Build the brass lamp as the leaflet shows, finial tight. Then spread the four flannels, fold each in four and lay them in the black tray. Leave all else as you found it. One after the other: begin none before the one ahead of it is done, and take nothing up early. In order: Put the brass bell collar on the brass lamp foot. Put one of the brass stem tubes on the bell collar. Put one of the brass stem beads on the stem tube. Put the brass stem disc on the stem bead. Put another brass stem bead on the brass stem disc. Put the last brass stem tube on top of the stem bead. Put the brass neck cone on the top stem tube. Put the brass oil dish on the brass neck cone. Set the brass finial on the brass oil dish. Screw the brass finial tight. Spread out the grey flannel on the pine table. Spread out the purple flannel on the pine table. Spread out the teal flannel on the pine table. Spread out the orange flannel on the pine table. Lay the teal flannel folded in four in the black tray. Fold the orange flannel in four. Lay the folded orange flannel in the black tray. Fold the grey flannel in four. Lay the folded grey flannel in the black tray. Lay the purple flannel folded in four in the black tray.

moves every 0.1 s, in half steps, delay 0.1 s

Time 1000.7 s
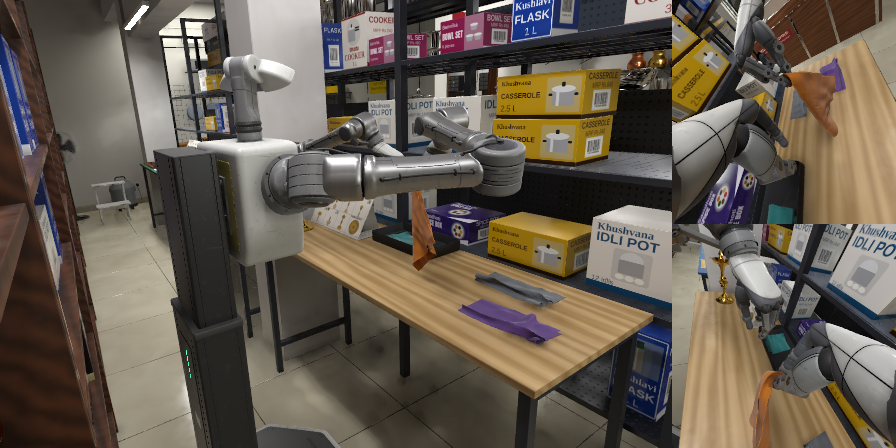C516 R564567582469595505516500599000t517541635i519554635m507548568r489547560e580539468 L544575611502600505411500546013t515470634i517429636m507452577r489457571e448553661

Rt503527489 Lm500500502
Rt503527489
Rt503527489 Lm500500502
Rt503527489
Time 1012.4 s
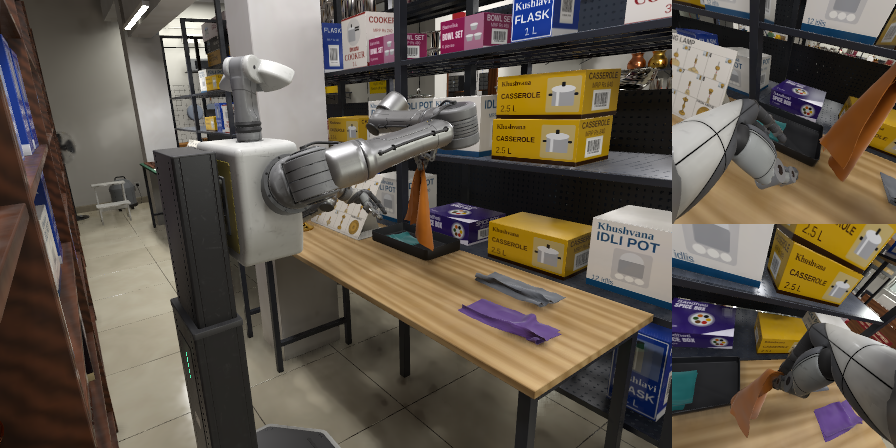C516 R570559606501598519600500493000t517540635i519553635m507548568r489547560e569518512 L535602619569570482473501404028t514480634i517419636m507453580r489457571e426617631

R500498506498534501500t503527489e469460536 L509496475500468496500
R502496506497534499500t503527489e467464537 L511494474499470496500
R502496506499534498500t503527489e466468539 L511494472498470494500
R502498506500534500500t503528489e465470537 L509494473500470494500
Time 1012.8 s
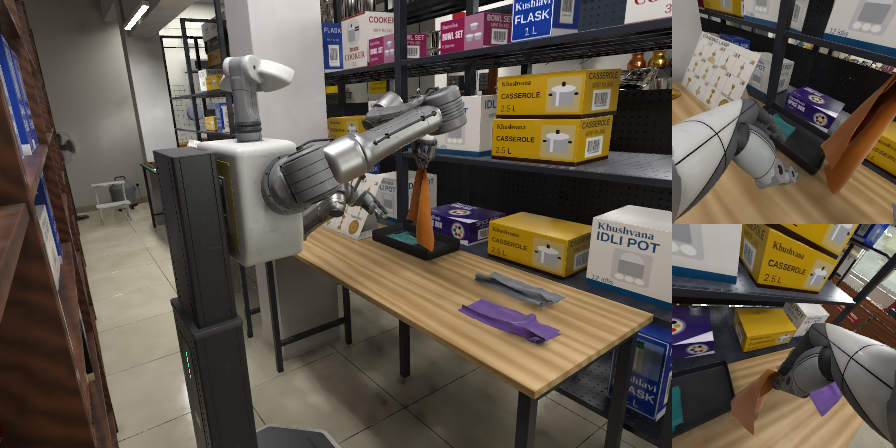C516 R571559608506598518595500468000t517540635i519553635m507548568r489547560e562509520 L538601615574567498497501400028t514480634i517419636m507453580r489457571e439623621

R502498506498534501500t503528489e462472541 L509494475500470496500e557514447
R502496506497528499500t503528489e465478537 L508494477500474496500e550516442
R501496504499520498500t503528489e472486528 L506496483501480497500e536514449
R500498500500512500500t503528489 L504498488499488498500e522508468
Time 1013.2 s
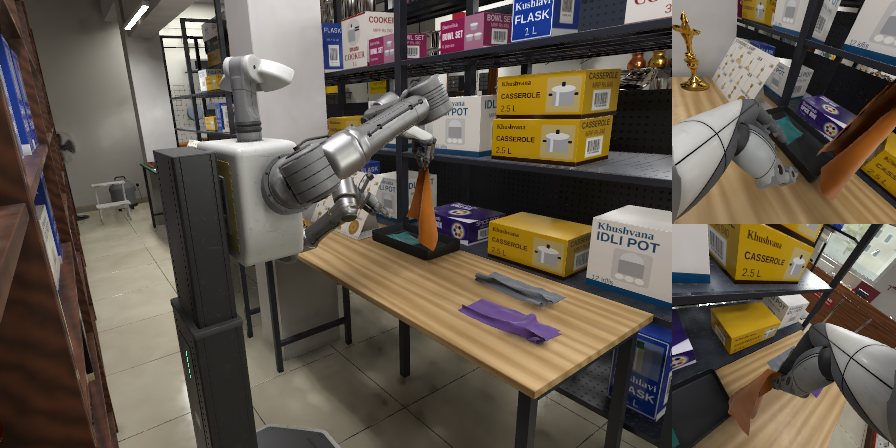C516 R572559609509598515586500448000t517540635i519553635m507548568r489547560e554504527 L539600612575564513517500401028t514480634i517419636m507453580r489457571e449626609

Rt503528489
R497498497t503528489 L499498498
Rt503528489
Rt503528489
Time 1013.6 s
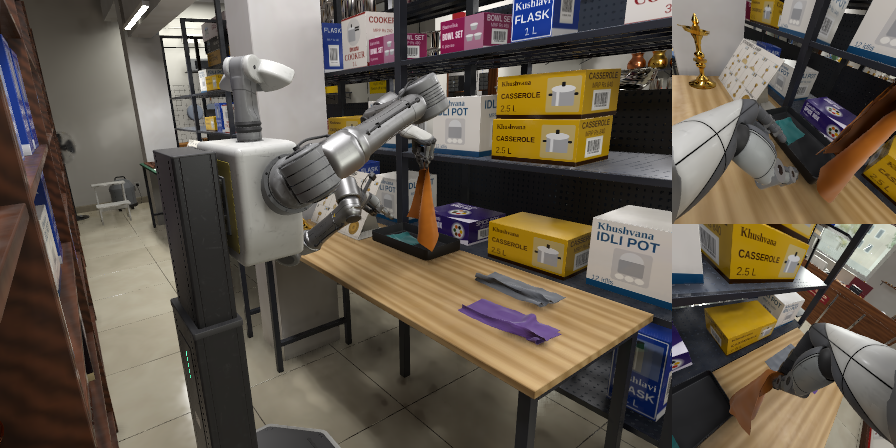C516 R572559610509598515585500447000t517540635i519553635m507548568r489547560e554504527 L540600611575564514519500402028t514480634i517419636m507453580r489457571e450626608

Rt503528489
Rt503528489
Rt503528489
Rt503528489
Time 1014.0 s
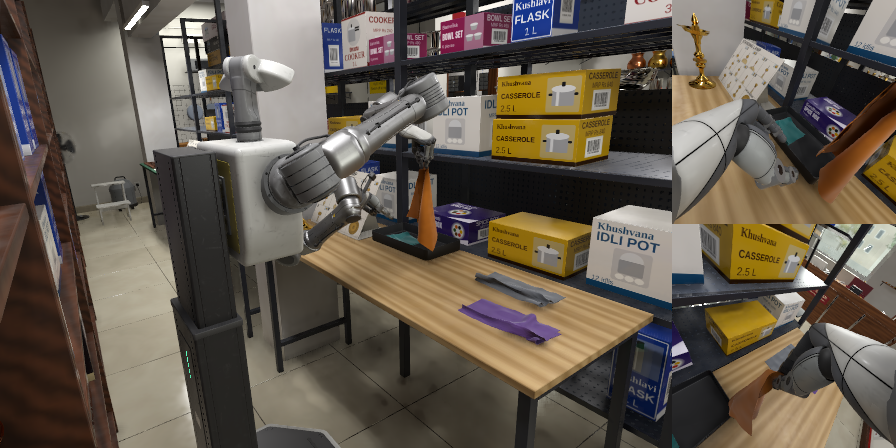C516 R572559610509598515585500447000t517540635i519553635m507548568r489547560e554504527 L539600611575564514519500402028t514480634i517419636m507453580r489457571e450626608

Rt503528489
Rt503528489
Rt503528489
Rt503528489
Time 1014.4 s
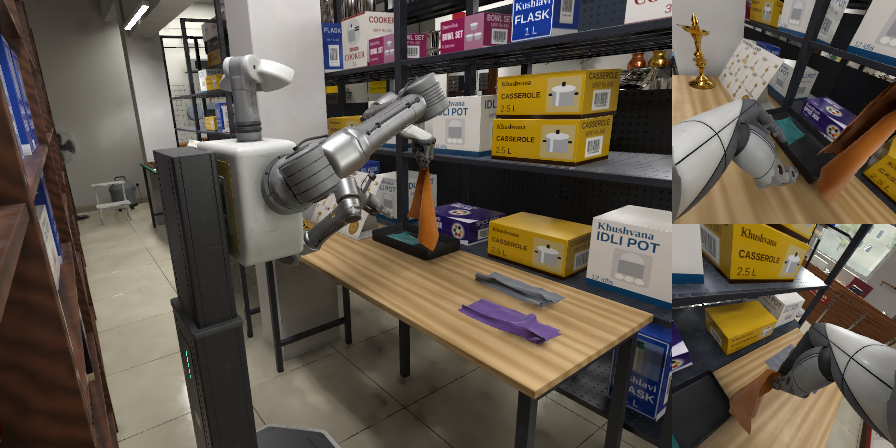C516 R572559610509598515585500447000t517540635i519553635m507548568r489547560e554504527 L539600611575564514519500402028t514480634i517419636m507453580r489457571e450626608

Rt503528489
Rt503528489
Rt503528489
Rt503528489 L501498497
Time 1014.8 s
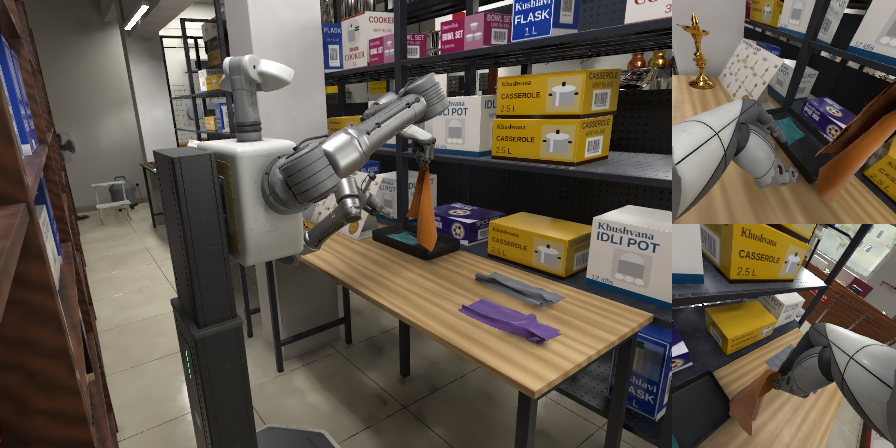C516 R572559610509598515585500447000t517540635i519553635m507548568r489547560e554504527 L539600611575564514519500402028t514480634i517419636m507453580r489457571e450626608

Rt503528489 L506500500e507502491
Rt503528489 L516500502500498500500e511504485
Rt503528489 L527502504
Rt503528489 L535502508502496499500
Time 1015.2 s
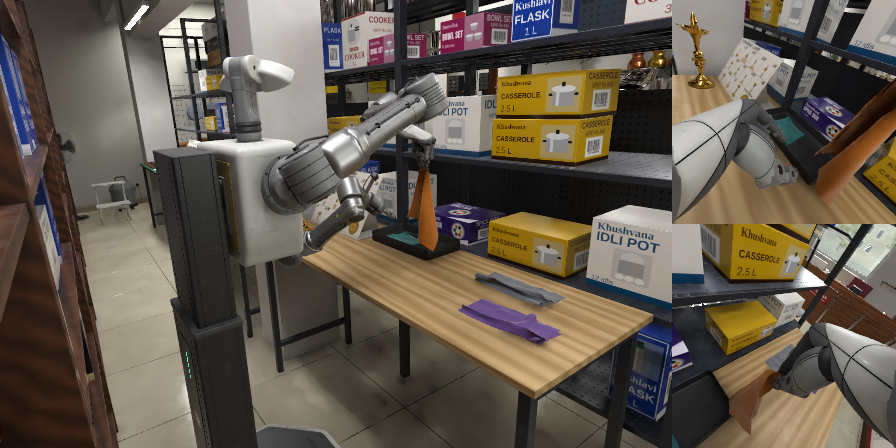C516 R572558610509598515585500447000t517540635i519553635m507548568r489547560e554504527 L543600612575564515519500402028t514480634i517419636m507453580r489457571e452626606

Rt503528489 L538504509
Rt503528489 L538504509500496500500
Rt503528489 L537502507
Rt503528489 L535502508500498500500
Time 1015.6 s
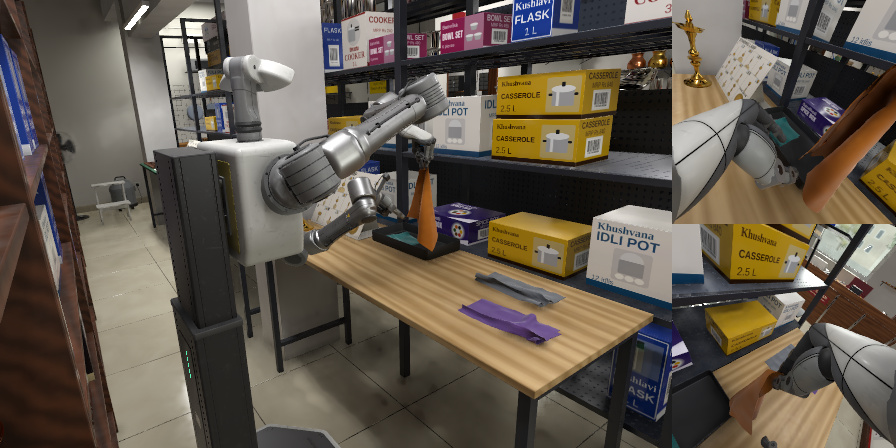C516 R572559610509598515585500447000t517540635i519553635m507548568r489547560e554504527 L552602615574565517522500403028t514480634i517419636m507453580r489457571e457625604

Rt503528489 L528502506500498500500e519488505
Rt503528489 L519500503500498500500
Rt503528489 L509500501
Rt503528489
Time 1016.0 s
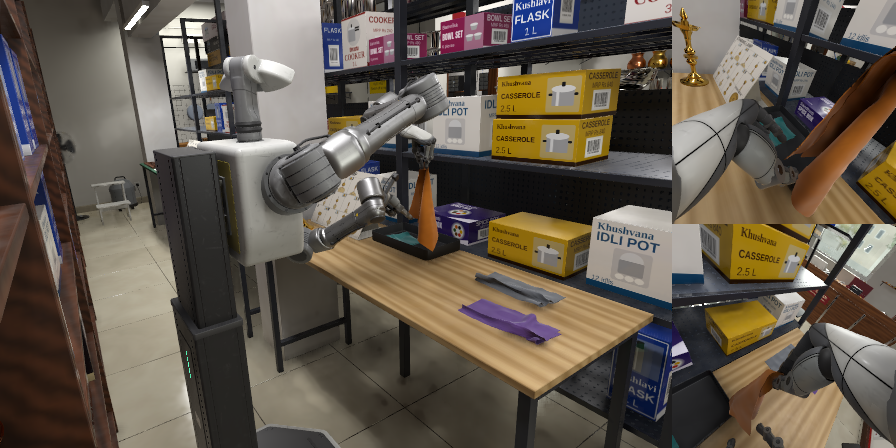C516 R572559610509598515585500447000t517540635i519553635m507548568r489547560e554504527 L557602616574565518524500403028t514480634i517419636m507453580r489457571e460623605

Rt503528489
Rt503528489
Rt503528489 Lt501496500i500502500
Rt503528489 Lt501493500i499505500
Rt503528489 Li500505500
Rt503528489 Lt501495500i500506500
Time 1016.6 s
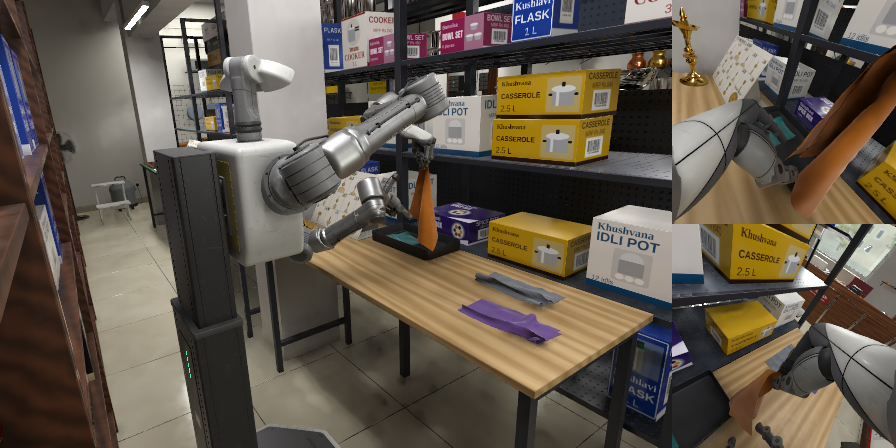C516 R572559610509598515585500447000t517540635i519553635m507548568r489547560e554504527 L557602616574565518523500403022t514475634i516422636m507453580r489457571e460623605

Rt503528489 Lt501496500i500506500
Rt503528489 Lt501496500i500506500
Rt503528489 Lt501496500i500506500
Rt503528489 Lt500496500i500506500
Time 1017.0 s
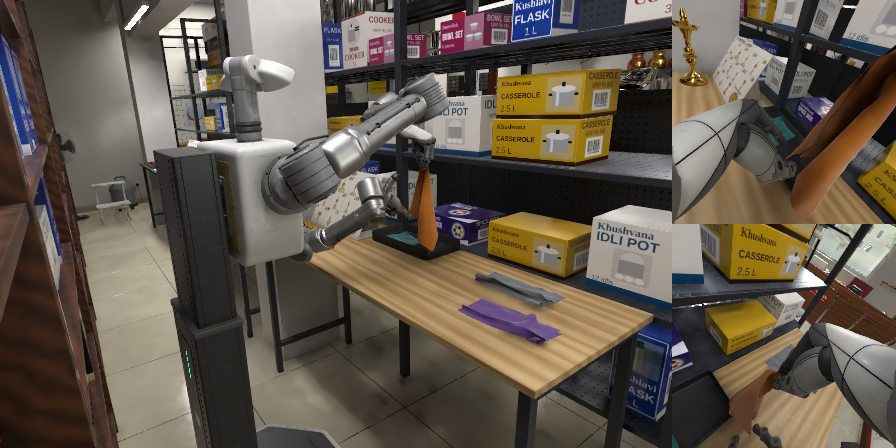C516 R572559610509598515585500447000t517540635i519553635m507548568r489547560e554504527 L557602616574565518523500403013t515470634i516429636m507453580r489457571e460623605

Rt503528489 Lt501496500i501506500
Rt503528489 Lt501495500i501506500
Rt503528489 Lt501495500i501506500
Rt503528489 Lt501495500i500506500
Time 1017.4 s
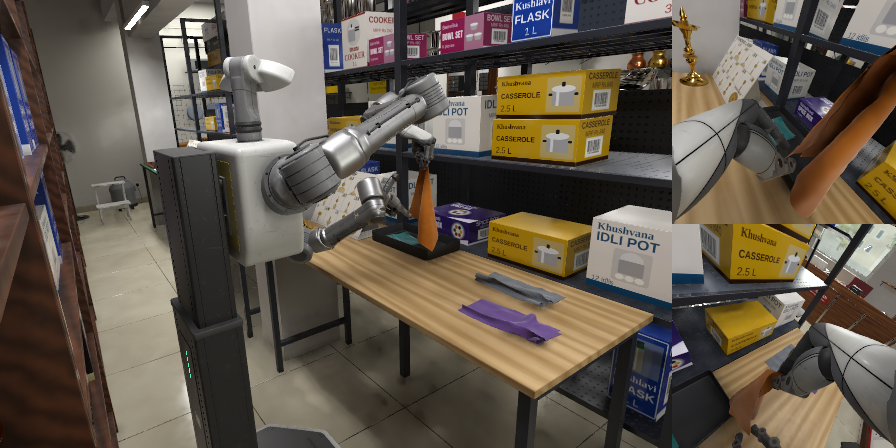C516 R572559610509598515585500447000t517540635i519553635m507548568r489547560e554504527 L557602616574565518523500403004t516465634i517436636m507453580r489457571e460623605

Rt503528489 Lt501496500i501506500
Rt503528489 Lt501496500i501506500
Rt503528489 Lt501496500
Rt503528489 Lt501496500i501505499
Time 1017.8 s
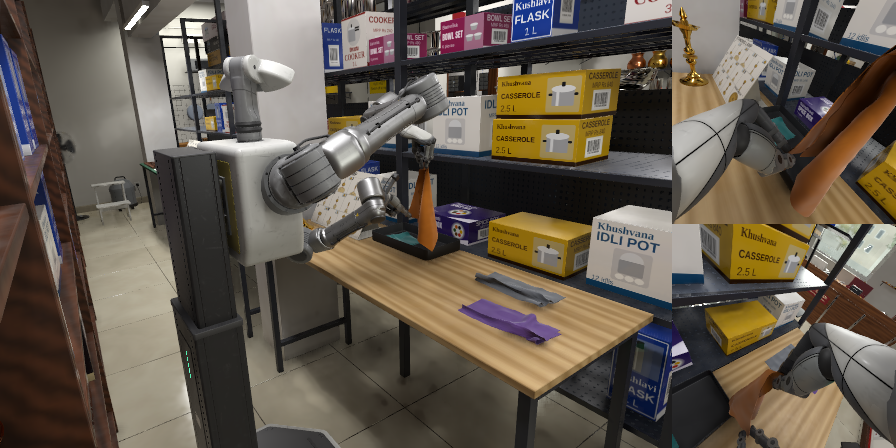C516 R572559610509598515585500447000t517540635i519553635m507548568r489547560e554504527 L557602616574565518523500403000t517460634i518443636m507453580r489457571e460623605

Rt503528489 Lt501495500i501506498
Rt503528489 Lt501494500i500506498
Rt503528489 Lt501493499
Rt503528489 Lt501490497i501510497m500500499r500500499
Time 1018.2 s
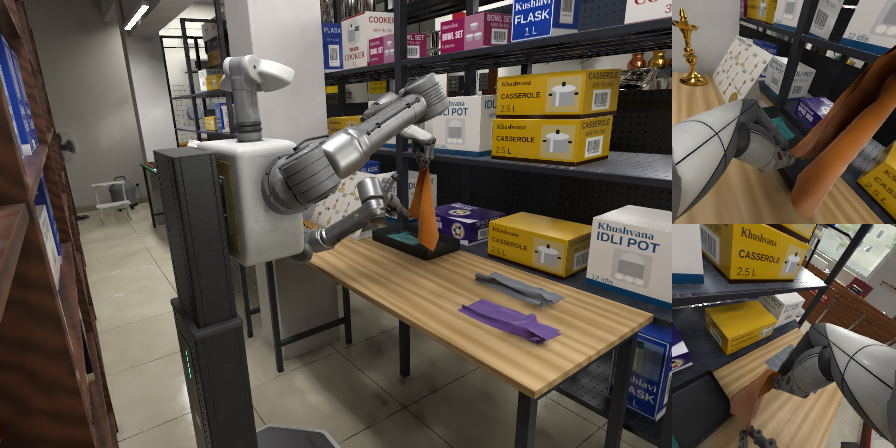C516 R572559610509598515585500447000t517540635i519553635m507548568r489547560e554504527 L557602616574565518523500403000t517458636i518443636m507453580r489457571e460623605

Rt503528489 Lt502481493i503519493m500500496r500500497
Rt503528489 Lt503474488i505526488
Rt503528489 Lt503474489m500500497r500500497
Rt503528489 Lt503474489i499523488m500500497r500500497
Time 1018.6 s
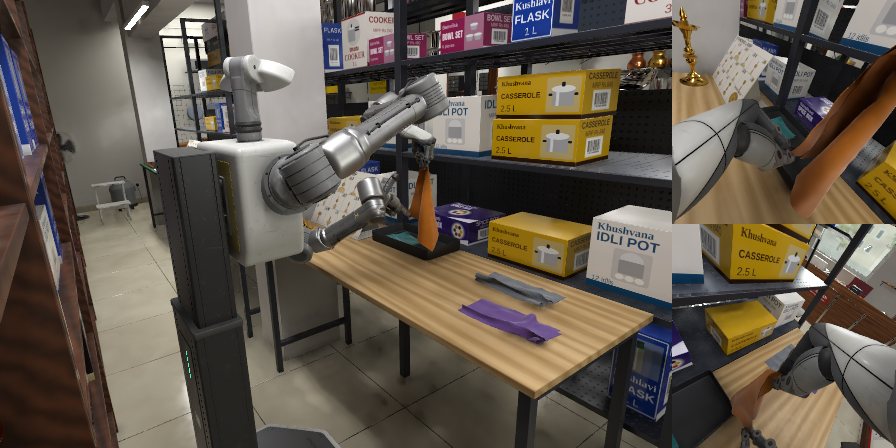C516 R572559610509598515585500447000t517540635i519553635m507548568r489547560e554504527 L557602616574565518523500403000t517457635i522447635m507452577r489457569e460623605

Rt503528489 Lt503473489i503524488m500500497r500500497
Rt503528489 Lt503473489m500500497r500500497
Rt503528489 Lt503473489m500500497r500499497
Rt503528489 Lt503473489m500500497r500499497
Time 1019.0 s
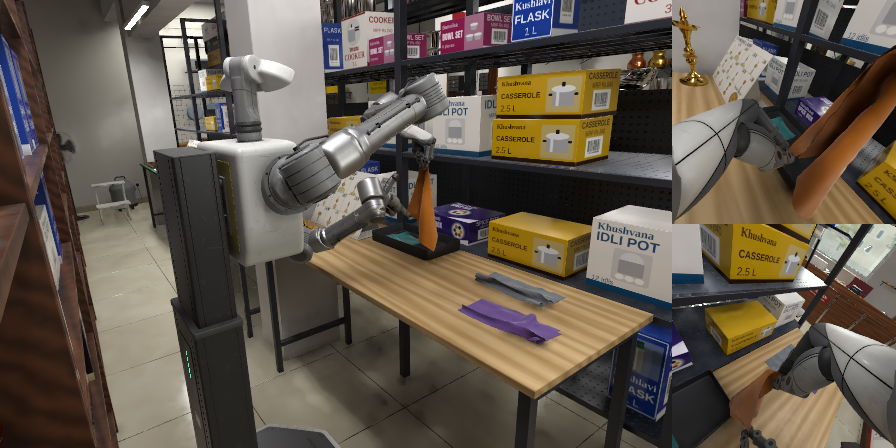C516 R572559610509598515585500447000t517540635i519553635m507548568r489547560e554504527 L557602616574565518523500403000t517457635i518446635m507452573r489457565e460623605

Rt503528489 Lt503473489m500500497r500499497
Rt503528489 Lt503473489m500500497
Rt503528489 Lt503473489m500499497r500499498
Rt503528489 Lt503473489
Rt503528489 Lt503473489r500498499
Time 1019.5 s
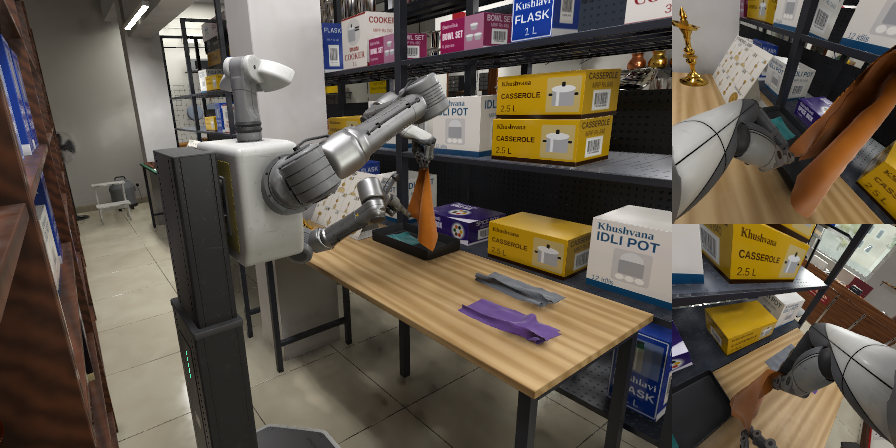C516 R572559610509598515585500447000t517540635i519553635m507548568r489547560e554504527 L557602616574565518523500403000t517457635i518446635m507452568r489455561e460623605

Rt503528489 Lt503473489
Rt503528489 Lt503473489
Rt503528489 Lt503473489
Rt503528489 Lt503473489
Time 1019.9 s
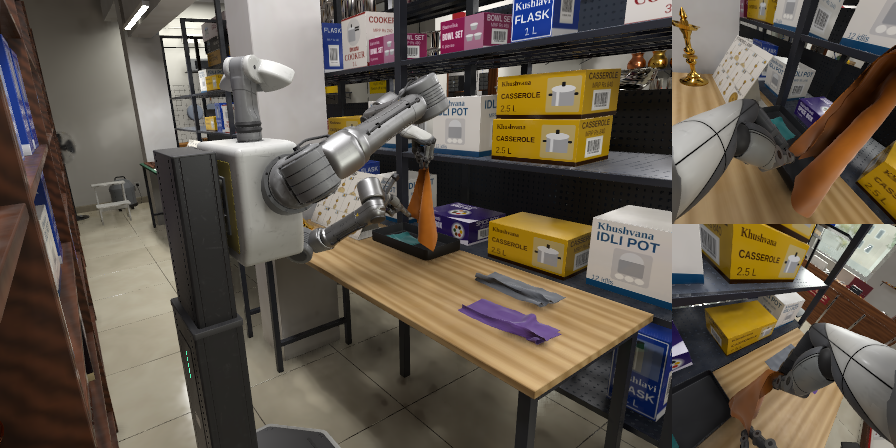C516 R572559610509598515585500447000t517540635i519553635m507548568r489547560e554504527 L557602616574565518523500403000t517457635i518446635m507451568r489453560e460623605

Rt503528489 Lt503473489
Rt503528489 Lt503473489
Rt503528489 Lt503473489
Rt503528489 Lt503473489
R500500494500498500500t503528489e499496498 L498494501501504502500t503473489
R500504489500492500500t503528489e503488490 L495490504500508506500t503474489
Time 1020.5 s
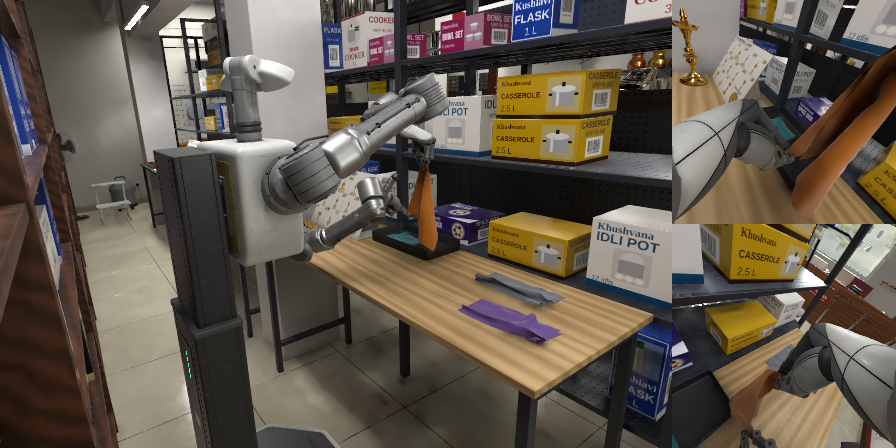C516 R572559609509599515585500448000t517540635i519553635m507548568r489547560e554503527 L557602616574565517522500403000t517457635i518446635m507451568r489453560e460623605

R500508485500486500500t503528489e506482478 L490486508501514513500t503474489
R500510478500480500500t503528489e514486471 L487486510500520517500t503473489
R501512476498478501500t503528489 L485484512501522519500t503473489
R501512476498478501500t503528489 L487482511501524519500t503473489
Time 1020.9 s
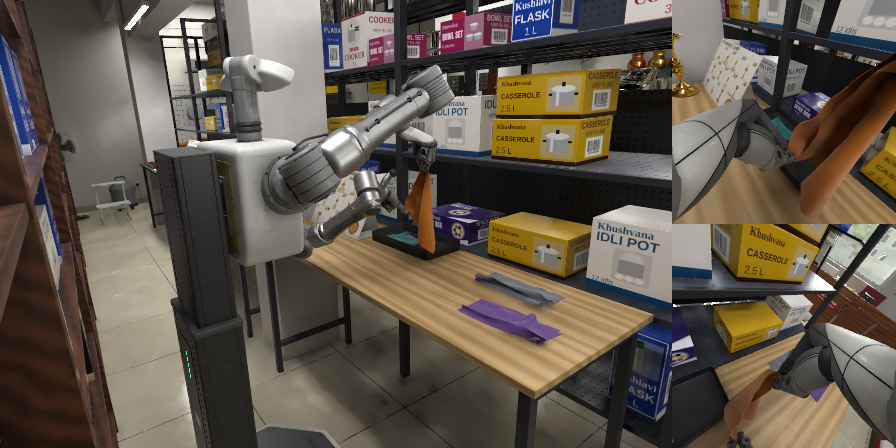C516 R572561606507599515592499460000t517540635i519553635m507548568r489547560e557500521 L554600618568573508509502400000t517457635i518446635m507451568r489453560e459620611

R502514478498476501500t503528489 L489484511501524519500t503473489
R502512478499476503500t503528489 L488482513501522519500t503473489
R501512476499478503500t503528489 L488482513501522519500t503473489
R501512476500478500500t503528489 L487482511501524519500t503473489e501474536
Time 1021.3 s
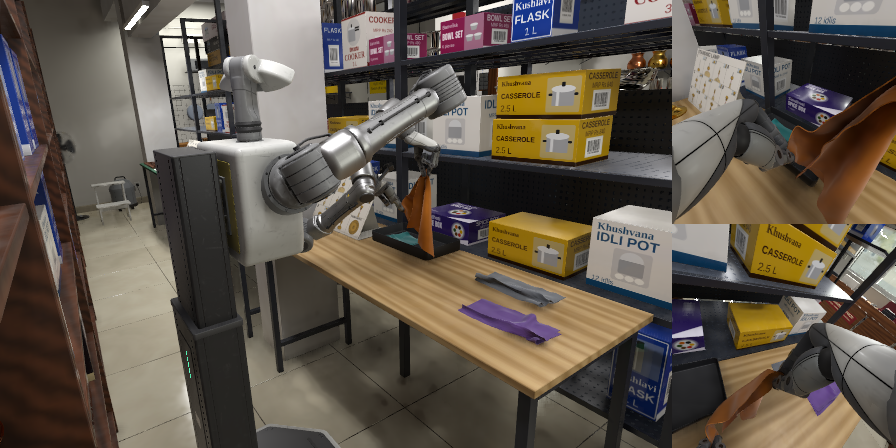C516 R573565601503599515597500477000t517540635i519553635m507548568r489547560e562500513 L551597621557582497491503400000t517457635i518446635m507451568r489453560e459616618

R500512478500478500500t503528489 L487482511501524519500t503473489e501474536
R500514478498478501500t503528489e525522466 L487482511501522519500t503473489e504474531
R499514477498478501500t503528489 L490484508501522519500t503473489e505474528
R501514476498476501500t503528489 L492482507504524516500t503473489
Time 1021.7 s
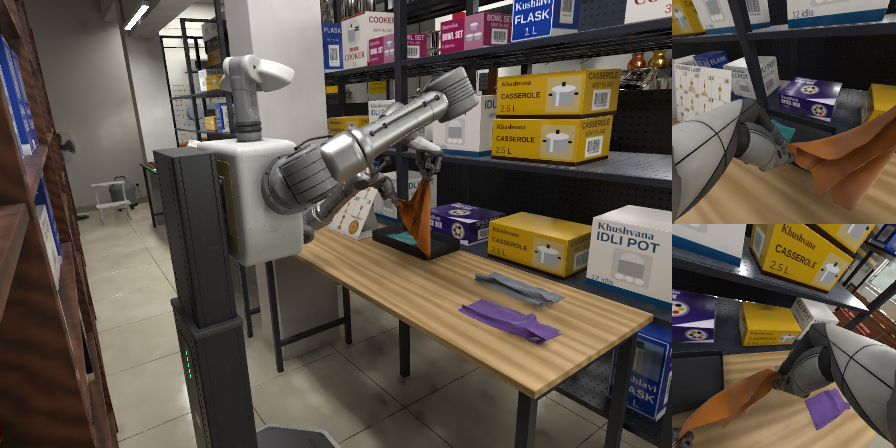C516 R573568597501599514600500493000t517540635i519553635m507548568r489547560e567503505 L549594623543590489473501404000t517457635i518446635m507451568r489453560e460610625

R499514477498476501500t503528489 L493480505506524515500t503473489
R500512478498478501500t503528489 L494480500508526514500t503473489
R500512478498478501500t503528489 L497482499507526512500t503473489
R498516479498478501500t503528489 L497480499509526512500t503473489
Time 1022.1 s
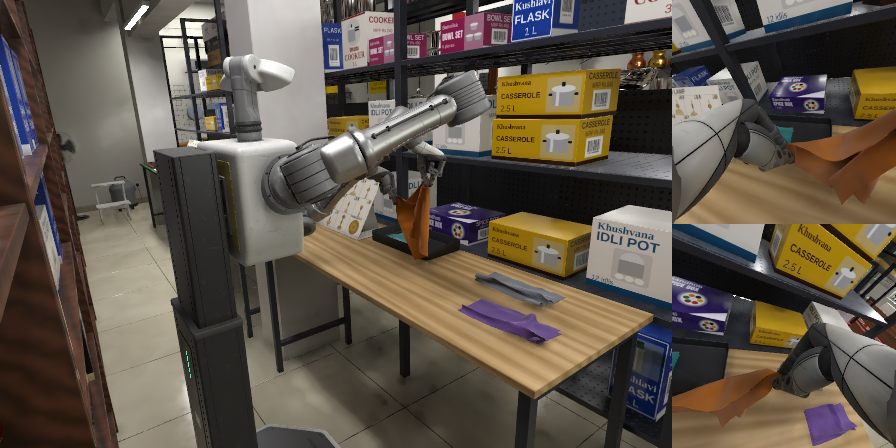C516 R573571592499599512599500511000t517540635i519553635m507548568r489547560e570505497 L547591624531594487455502411000t517457635i518446635m507451568r489453560e460605630

R498516479497478499500t503528489 L497480499509526512500t503473489
R498514479497478499500t503528489 L497480499509526512500t503473489e497464536
R498514479497478499500t503528489 L497480499508526510500t503473489e491452547
R496514480497476499500t503528489 L495480498508526510500t503473489e488446550
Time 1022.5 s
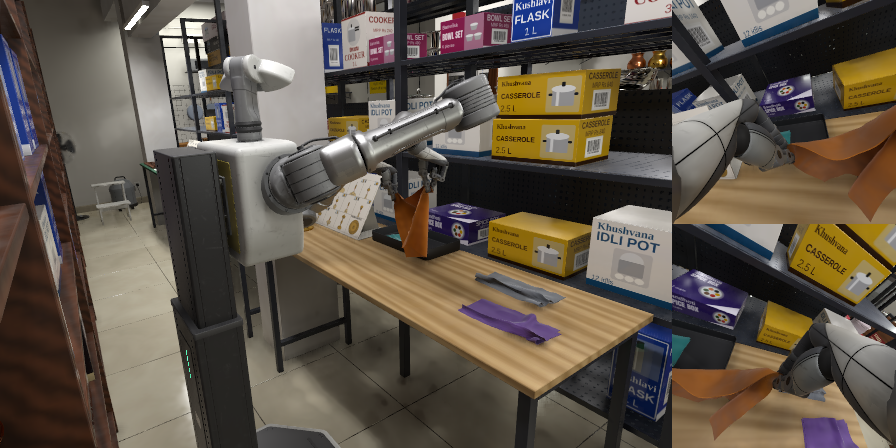C516 R573575588498599510596499528000t517540635i519553635m507548568r489547560e573508490 L547587624520597489438504422000t517457635i518446635m507451568r489453560e460597638

R496514480497476499500t503528489 L495480498509526512500t503473489e489442547
R497516477496478500500t503528489 L497480497509526512500t503473489e489440543
R498516479496478500500t503528489 L497482497507526512500t503473489e489438539
R498516479497478499500t503528489 L497482497506524510500t503473489e489438537
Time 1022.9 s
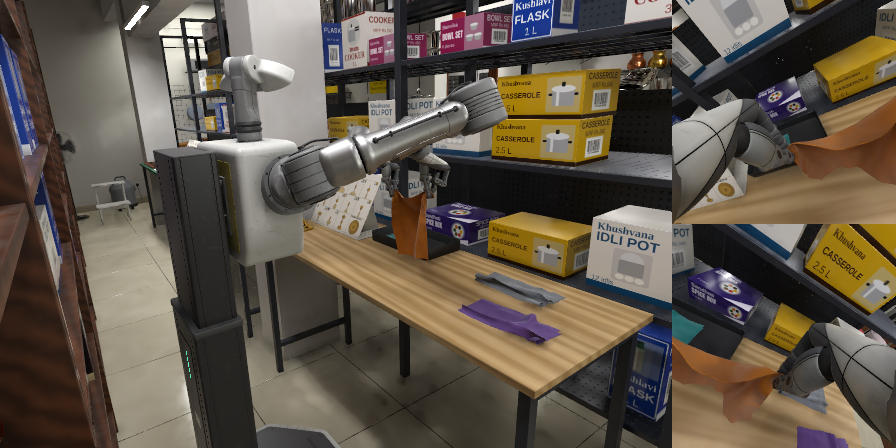C516 R573579584497600506590500544000t517540635i519553635m507548568r489547560e575510484 L546583624509599493423502436000t517457635i518446635m507451568r489453560e457584647

R500512483497482499500t503528489 L497484497506522509500t503473489e492448529
R499508486498486501500t503528489 L497486499505516507500t503473489e495462519
Rt503528489 L497490499503508503500t503473489e497478510
R499500496500498500500t503528489 Lt503473489
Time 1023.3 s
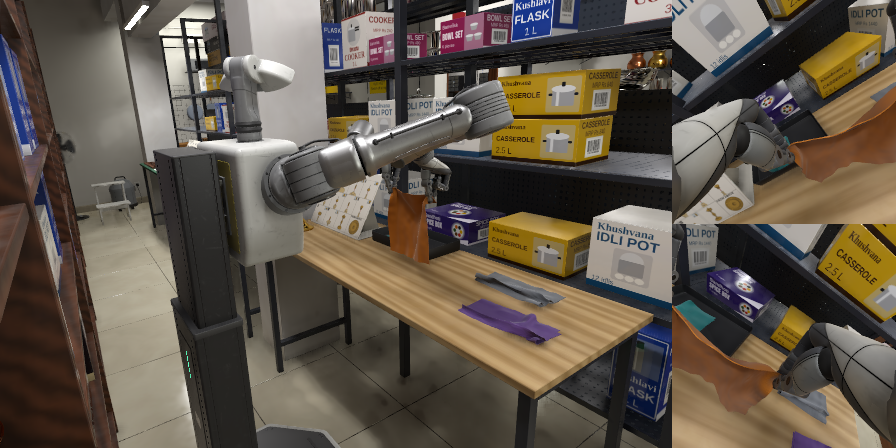C516 R573581581497600505584500554000t517540635i519553635m507548568r489547560e576511479 L545581624503600496416500445000t517457635i518446635m507451568r489453560e456575652

Rt503528489 Lt503473489
Rt503528489 Lt503473489
Rt503528489 Lt503473489
Rt503528489 Lt503473489
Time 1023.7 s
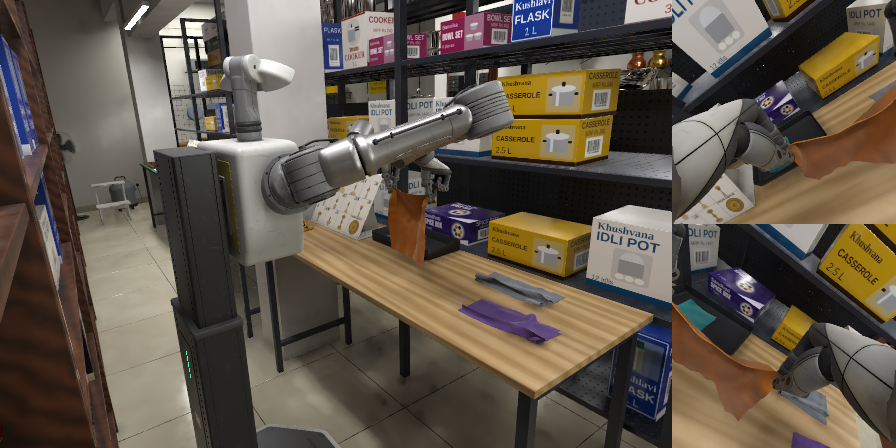C516 R573581581497600504584500554000t517540635i519553635m507548568r489547560e576511479 L545581624503600496416500446000t517457635i518446635m507451568r489453560e456575652

Rt503528489 Lt503473489
R497496499t503528489 Lt503473489
Rt503528489 Lt503473489
Rt503528489 Lt503473489
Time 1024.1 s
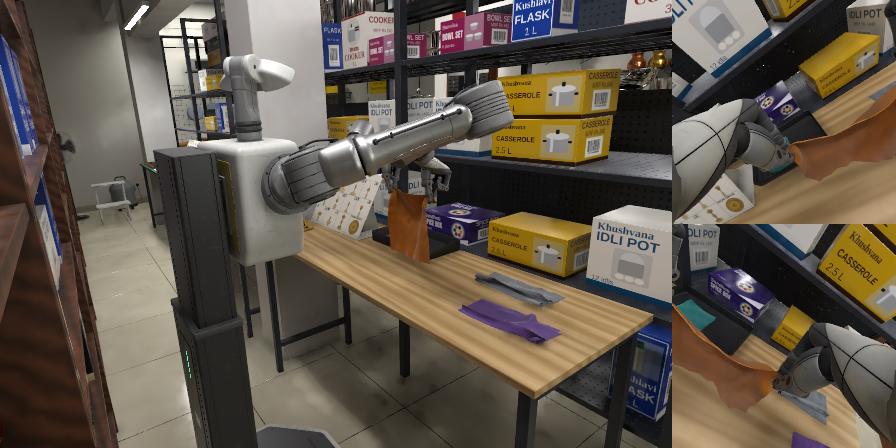C516 R573581581497600504584500554000t517540635i519553635m507548568r489547560e576511479 L545581624503600496416500445000t517457635i518446635m507451568r489453560e456575652

Rt503528489 Lt503473489
Rt503528489 Lt503473489
Rt503528489 Lt503473489
Rt503528489 Lt503473489
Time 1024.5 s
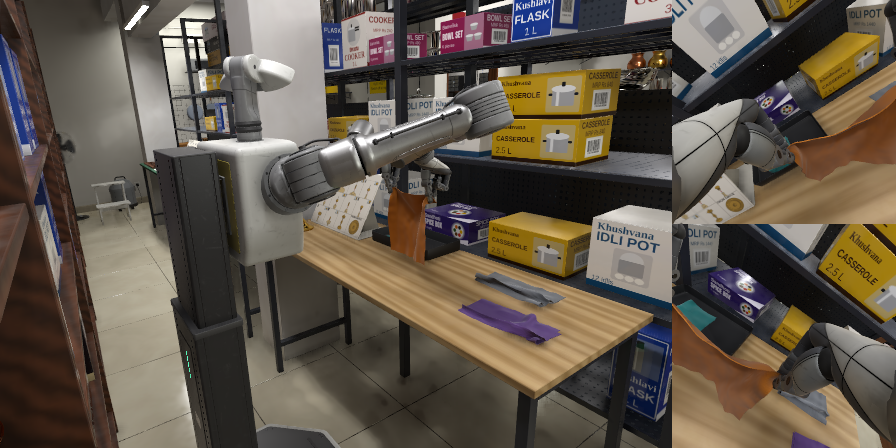C516 R573581581497600504584500554000t517540635i519553635m507548568r489547560e576511479 L545581624503600496416500445000t517457635i518446635m507451568r489453560e456575652

Rt503528489 Lt503473489
Rt503528489 Lt503473489
Rt503528489 Lt503473489
Rt503528489 Lt503473489
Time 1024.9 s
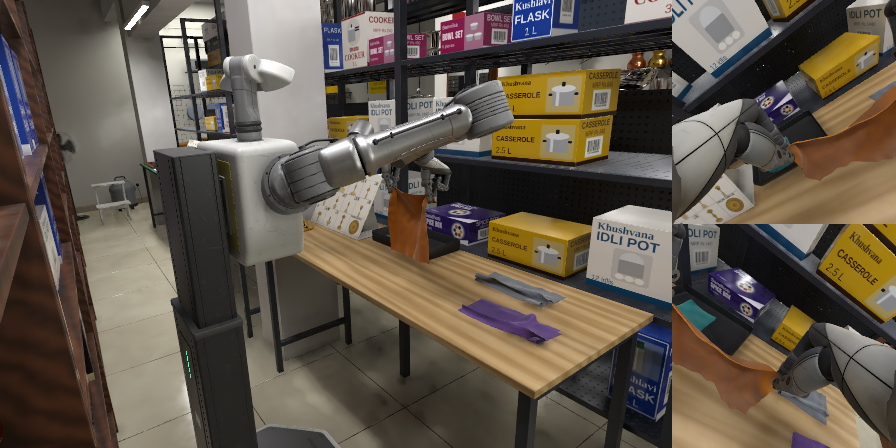C516 R573581581497600504584500554000t517540635i519553635m507548568r489547560e576511479 L545581624503600496416500445000t517457635i518446635m507451568r489453560e456575652

Rt503528489 Lt503473489
Rt503528489 Lt503473489
Rt503528489 Lt503473489
Rt503528489 Lt503473489
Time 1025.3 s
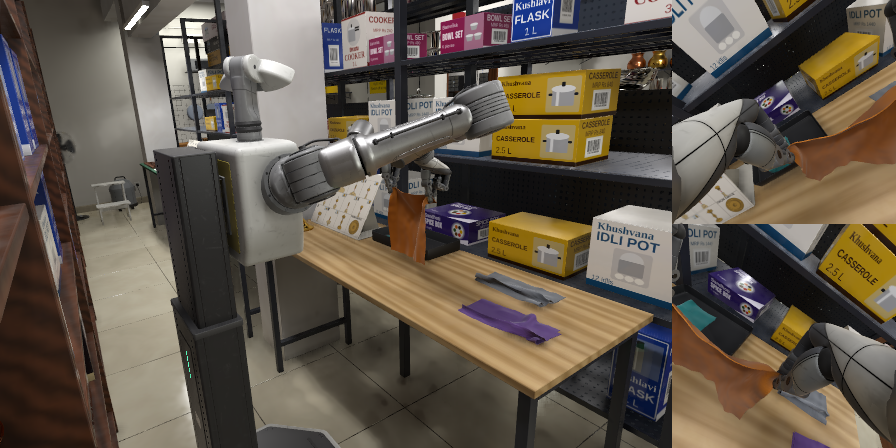C516 R573581581497600504584500554000t517540635i519553635m507548568r489547560e576511479 L545581624503600496416500445000t517457635i518446635m507451568r489453560e456575652

Rt503528489 Lt503473489
Rt503528489 Lt503473489
Rt503528489 Lt503473489
Rt503528489 Lt503473489
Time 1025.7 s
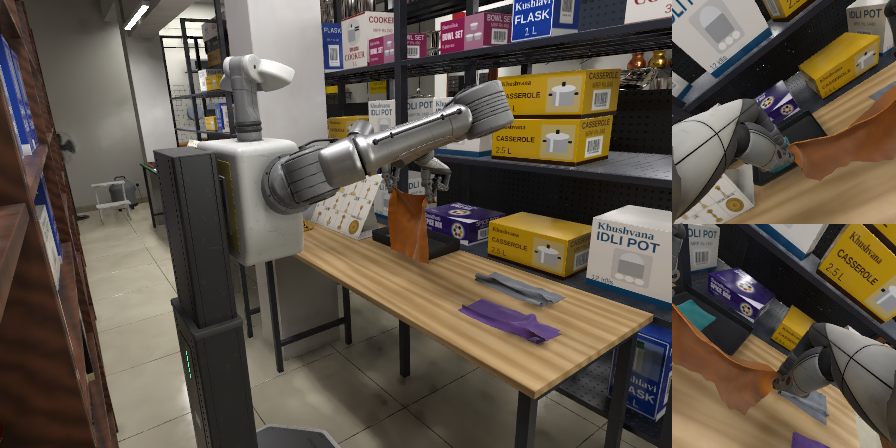C516 R573581581497600504584500554000t517540635i519553635m507548568r489547560e576511479 L545581624503600496416500445000t517457635i518446635m507451568r489453560e456575652

Rt503528489 L499498496t503473489
R498498490t503528489 L496498489500502500500t503473489e501494502
R496498478t503528489 L494498479t503473489e500486506
R492498464t503528489 L490498470t503473489e503476507
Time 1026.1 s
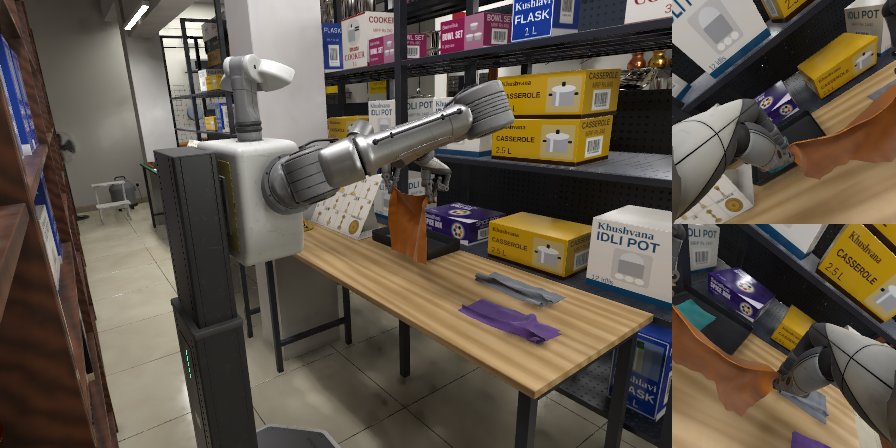C516 R573581579497600504584500554000t517540635i519553635m507548568r489547560e576511477 L545581622503600496416500446000t517457635i518446635m507451568r489453560e456573653

R489498457t503528489 L486496460t503473489e502470510
R491498454t503528489 L485496456t503473489e504466509
R491500454t503528489 L487498456t503473489e506466509
R492500454t503528489 L486500458t503473489e509466505
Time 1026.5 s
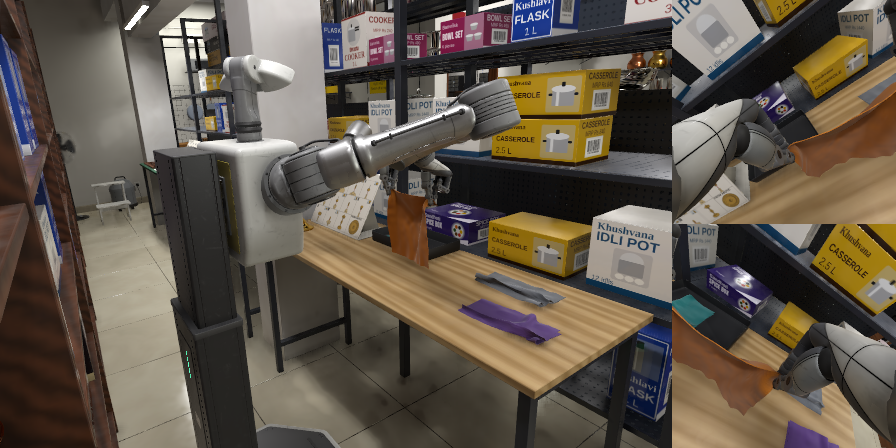C516 R571581570497600505584500554000t517540635i519553635m507548568r489547560e576511469 L542581613503600496416501446000t517457635i518446635m507451568r489453560e456566655

R492500454t503528489 L486500458t503473489e509464505
R489502455t503528489 L484500459t503473489e510468503
R485504456t503528489 L480504461t503473489e512484497
R483506457t503528489 L478506461t503473489e510484498
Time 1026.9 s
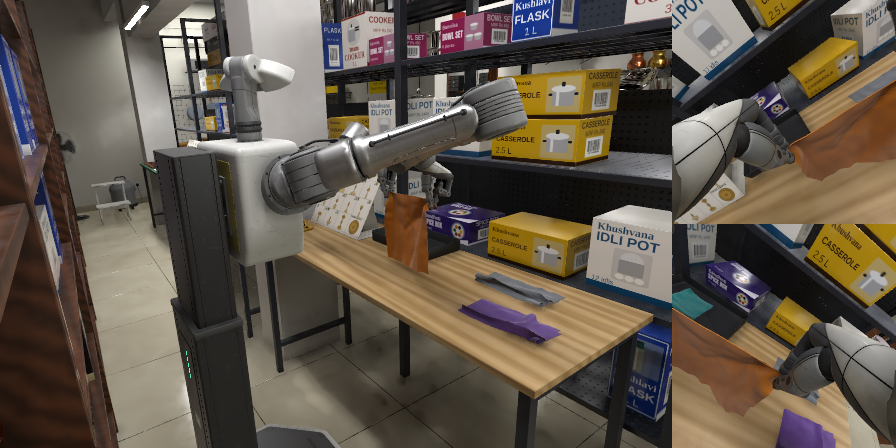C516 R569582560497600505584500554000t517540635i519553635m507548568r489547560e575511460 L539582605503600496416501446000t517457635i518446635m507451568r489453560e458560656

R484506459t503528489 L481506462t503473489e509478501
R485506461t503528489 L483512468t503473489e508488499
R486510465t503528489 L488518475t503473489
R492520475t503528489 L497524488t503473489
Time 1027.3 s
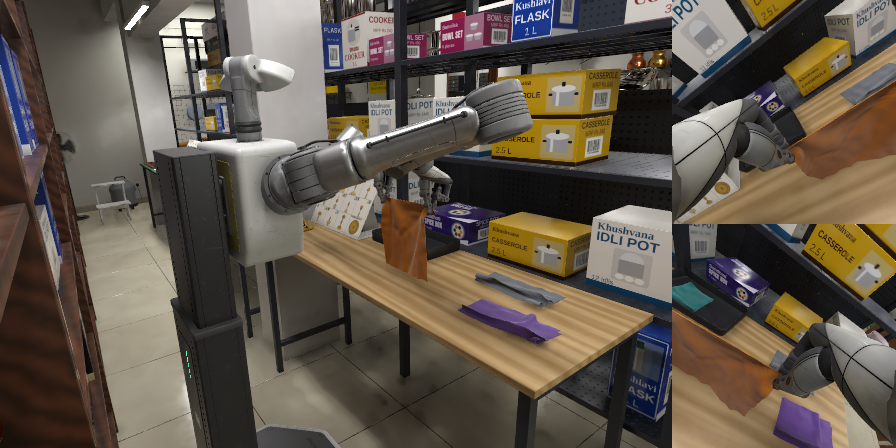C516 R566583551497600505584500554000t517540635i519553635m507548568r489547560e574512453 L535585598503600496416501446000t517457635i518446635m507451568r489453560e460558655

R499530487t503528489 L504532500t503473489
R509532501t503528489e507518506 L513532510t503473489
R516532509t503528489 L519528516t503473489
R523528515t503528489 L524524518t503473489
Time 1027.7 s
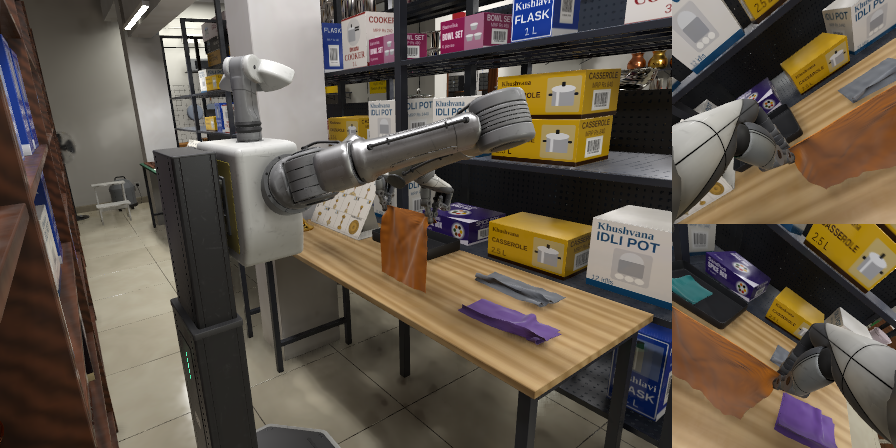C516 R568590551497600504584500554000t517540635i519553635m507548568r489547560e575516453 L538592599503600496416500446000t517457635i518446635m507451568r489453560e460562654

R526526518t503528489 L527522519t503473489
R529522519t503528489 L527522519t503473489
R529522519t503528489 L527522519t503473489
R529524519t503528489 L527524519t503473489
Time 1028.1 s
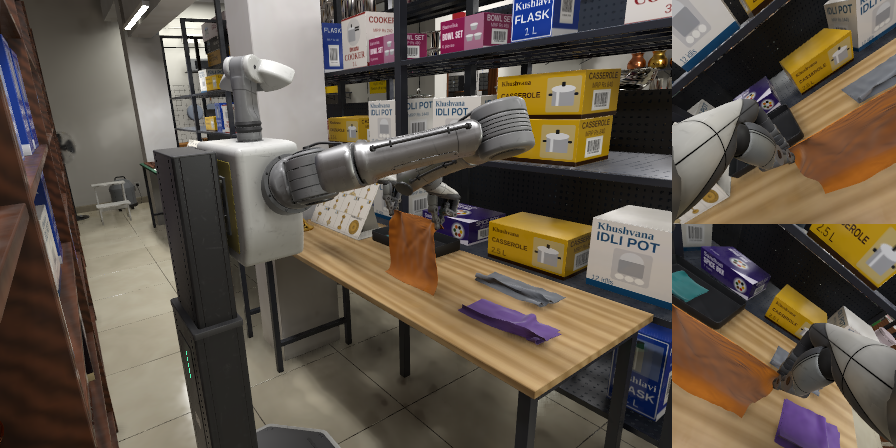C516 R574596555497600504584501554000t517540635i519553635m507548568r489547560e577520456 L545597603502600496416500446000t517457635i518446635m507451568r489453560e460565654

R529526519t503528489 L525526520t503473489
R529528519t503528489e507518517 L524526518t503473489
R528528517t503528489e505516519 L524526518t503473489
R526526518t503528489 L524526518t503473489e504524490
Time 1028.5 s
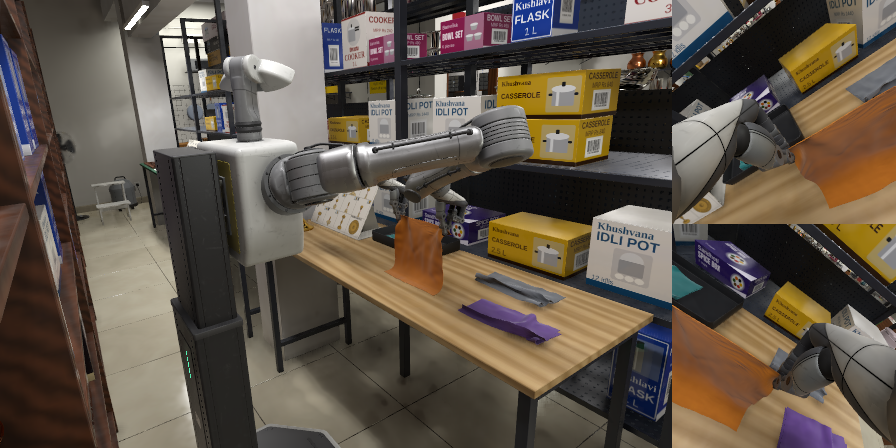C516 R581603559497600504584501554000t517540635i519553635m507548568r489547560e578524459 L551603607502600496416500446000t517457635i518446635m507451568r489453560e460568653

R526526518t503528489 L526526518t503473489
R526528518t503528489 L525528520t503473489
R528528517t503528489 L525526520t503473489
R528526517t503528489 L524526518t503473489
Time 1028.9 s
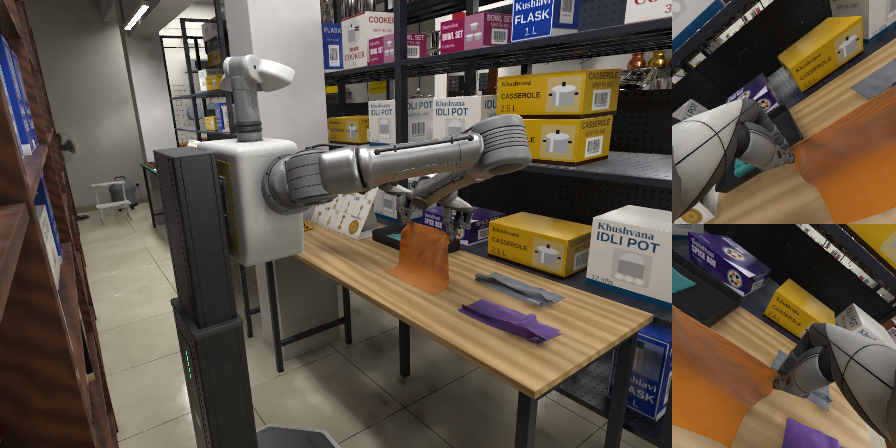C516 R587609563497600504584501554000t517540635i519553635m507548568r489547560e579529463 L557609611503600496416500446000t517457635i518446635m507451568r489453560e461572651

R526526518t503528489 L524526518t503473489
R527526519t503528489 L525526520t503473489
R528526517t503528489 L524524518t503473489
R522522513t503528489 L520520513t503473489
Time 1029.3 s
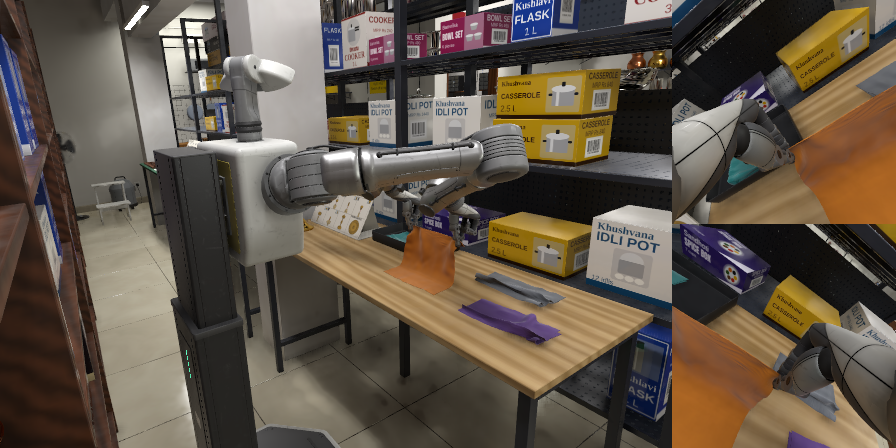C516 R593616567497600504584501554000t517540635i519553635m507548568r489547560e580534467 L563616615503600496416500446000t517457635i518446635m507451568r489453560e463575649

R514514509t503528489 L513514510t503473489
R507504506t503528489e501502513 L505506507t503473489
R501500502t503528489 Lt503473489
Rt503528489 Lt503473489
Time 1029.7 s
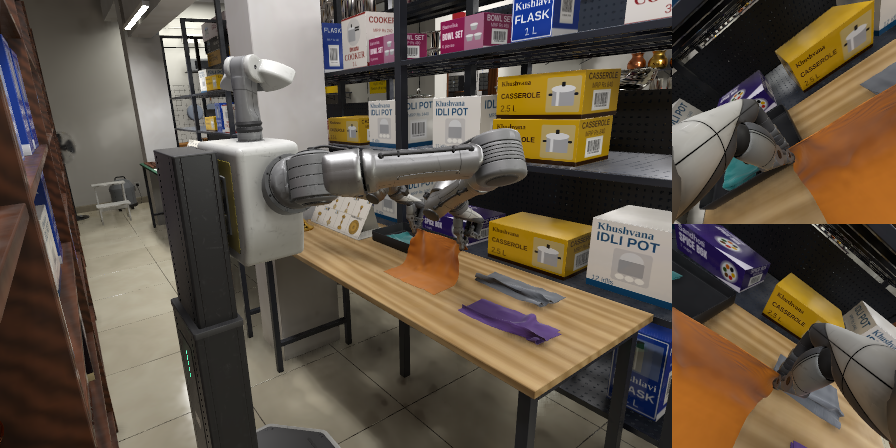C516 R595618569497600504584500554000t517540635i519553635m507548568r489547560e580535469 L565618616503600496416500446000t517457635i518446635m507451568r489453560e464575648

Rt503528489 Lt503473489
Rt503528489 Lt503473489
Rt503528489 Lt503473489
Rt503528489 Lt503473489
Rt503528489 Lt503473489
Rt503528489 Lt503473489
R491500495501500497500t503528489 L492500497501500497500t503473489
R484504491504500494500t503528489 L484504493504500494500t503473489
